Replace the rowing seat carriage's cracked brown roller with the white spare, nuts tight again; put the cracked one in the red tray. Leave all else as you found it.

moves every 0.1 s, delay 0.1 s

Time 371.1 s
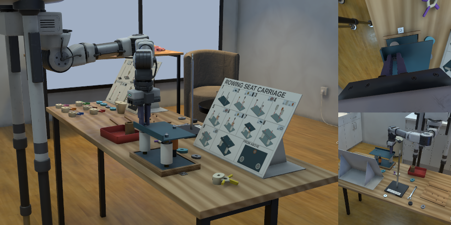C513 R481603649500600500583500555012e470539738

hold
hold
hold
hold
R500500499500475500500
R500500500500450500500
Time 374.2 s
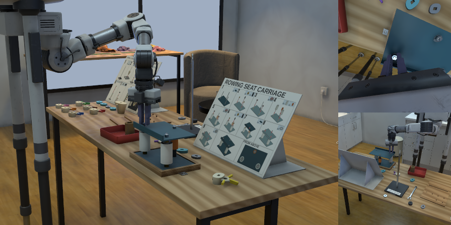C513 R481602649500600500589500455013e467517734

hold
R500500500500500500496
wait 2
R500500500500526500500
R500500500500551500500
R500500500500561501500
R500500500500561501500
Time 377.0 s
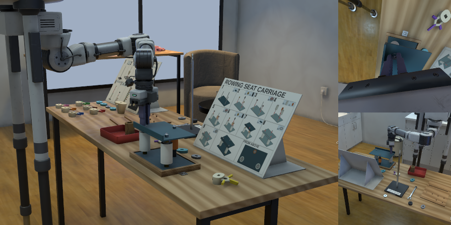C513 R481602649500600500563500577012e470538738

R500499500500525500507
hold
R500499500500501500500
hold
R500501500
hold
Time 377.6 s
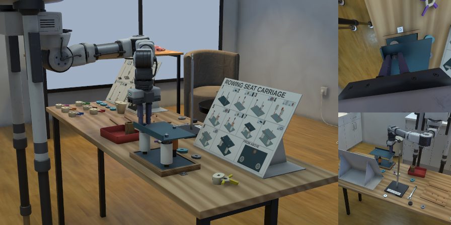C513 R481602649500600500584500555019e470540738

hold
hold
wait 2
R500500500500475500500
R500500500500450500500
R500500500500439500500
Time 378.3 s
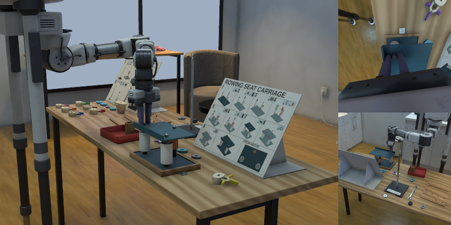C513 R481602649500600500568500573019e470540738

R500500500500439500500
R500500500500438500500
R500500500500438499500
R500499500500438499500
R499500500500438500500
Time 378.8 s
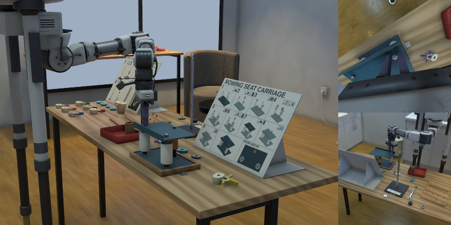C513 R481602649500600500465500593019e470536737

R500500500500438500500
R500500500500438500500
R500500500500438500500
R500500500500438500500
R500500500500438499500e499494499
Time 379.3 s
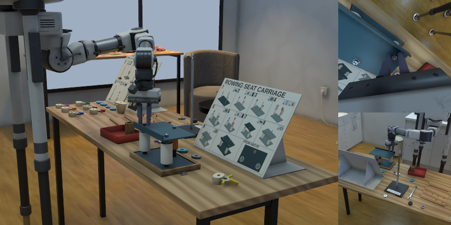C513 R481602649500600500400500508019e470532737

R500500500500438499500
R500500500500438500500
R500500500500438500500
R500500500500439500500
R499500500501439500500
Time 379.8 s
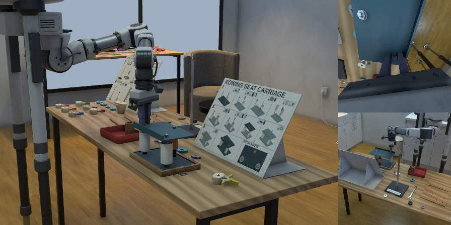C513 R481602649500600500459500409019e469527736

R500500500501438499500
R500500500500438499500
R500500501500438500500
R500500500500439500500
R500500500500447500500e498490497
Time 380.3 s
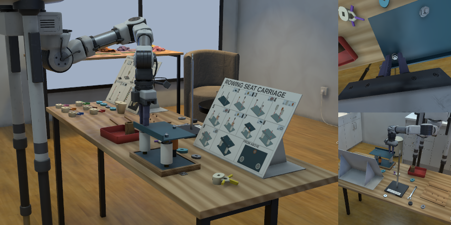C513 R481602649500600500556500417019e468522735

R500500500500458500489
R500500500500475500500
hold
hold
hold
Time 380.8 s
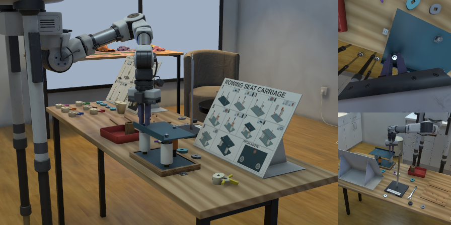C513 R481602648500600500589500455013e467518734

hold
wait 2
R500500500500525500500
R500500500500550500500
R500500500500561500500e503516504
R500500500500561500500
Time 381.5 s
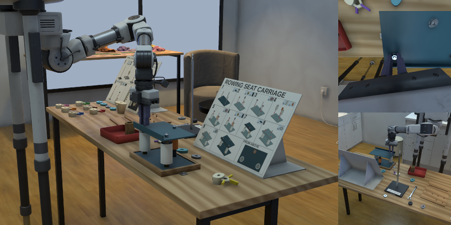C513 R481602649500600500560500420012e468520734

R500500500500561500500
R500500500500562501500
R500500500500562501500
R500500500499562500500
R500500499499562500500
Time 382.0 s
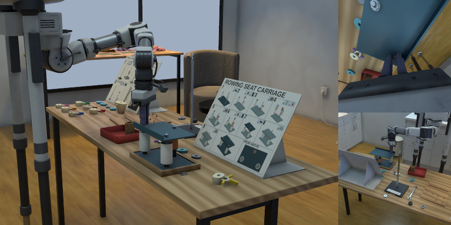C513 R481603649500600500454500411012e469527736

R500500499500562501500
R500499499500562501500
R500499499499562501500
R500499499499562500500
R500499499499562500500
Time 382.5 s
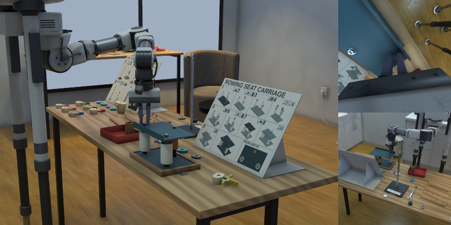C513 R481603649500600500400500503012e469531737

R500499499500562501500e502511500
R500499499500562501500
R499499499499562501500
R499500499499562500500
R499500499500562500500
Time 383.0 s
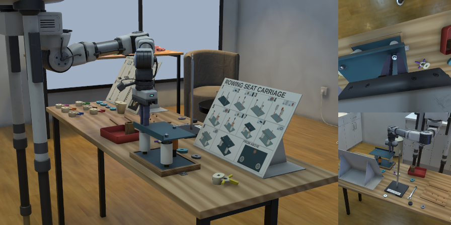C513 R481603649500600500470500595012e470536738

R499499499500562501500
R499499499500562501500
R499499499500560501500
R499499500500553500500
R499499500500543500510
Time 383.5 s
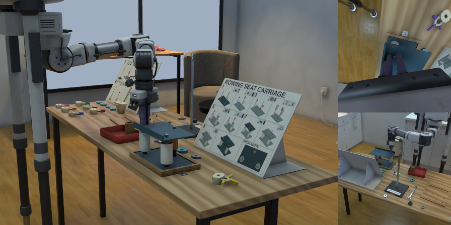C513 R481603649500600500563500578012e470538738

R500499500500525501507
R500499500500509501500
hold
hold
hold
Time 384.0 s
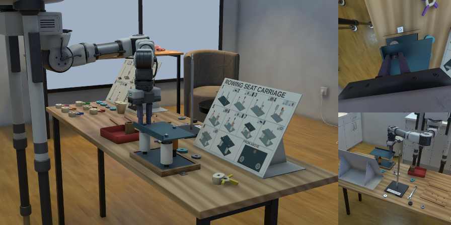C513 R481602649500600500584500555019e470539738

hold
hold
R500500500500475500500e500501500
R500500500500450499500
R500500500500439499500
R499500500500438500500
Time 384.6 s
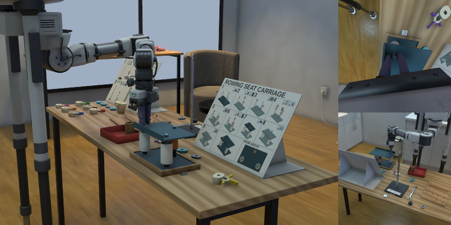C513 R481602649500600500551500586019e470539738

R499500500500438500500
R500500500500438500500
R500500500500438500500
R500500500500438500500e500498499
R500500500500438499500
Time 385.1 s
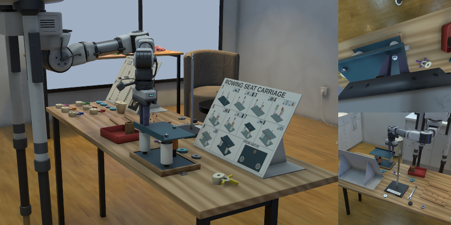C513 R481602649500600500444500583019e470535737

R500500500500438499500
R500500500500439500500
R500500500500439500500
R500500500500438500500
R500500500500438500500
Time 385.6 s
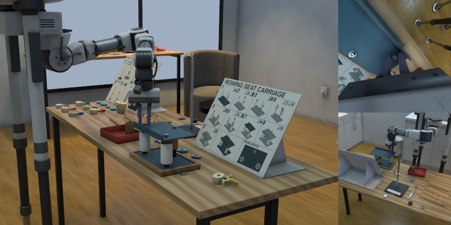C513 R481603649500600500401500486019e470532737

R500500500500438499500
R500500500500438499500
R500500500500438500500
R500500500500438500500
R500500500500438500500
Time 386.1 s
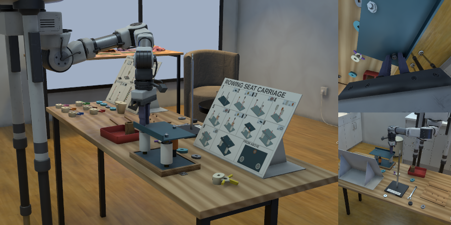C513 R481603649500600500470500405019e469527736

R500500500500438500500
R500500500501438500500
R500500500501440500500
R500500500500447500500
R500500500500457499489
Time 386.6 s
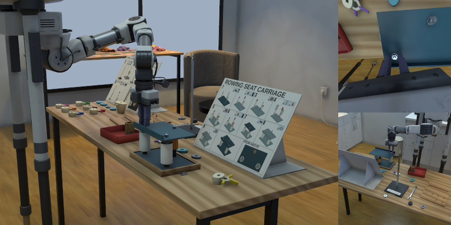C513 R481603649500600500571500430019e468521734

R500500501500475500500
R500500500500491500500
R500500500
hold
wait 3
R499500500500525500500e502510501
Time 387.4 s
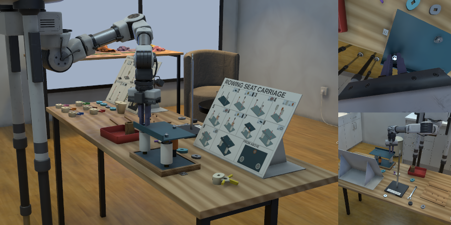C513 R481603649500600500589500455012e467518734

R499500500500550501500
R499500500500562501500
R499500499500562501500
R499500499500562500500
R499500500499563501500
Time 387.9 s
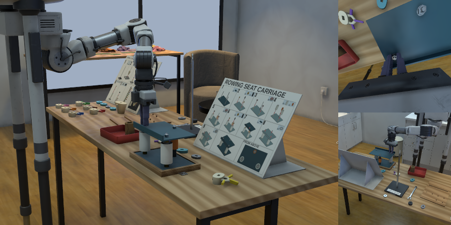C513 R481603649500600500531500405012e468524735

R499500500499563501500
R499500500500563501500
R499500500500563501500
R499500500500562501500
R500500500500562501500
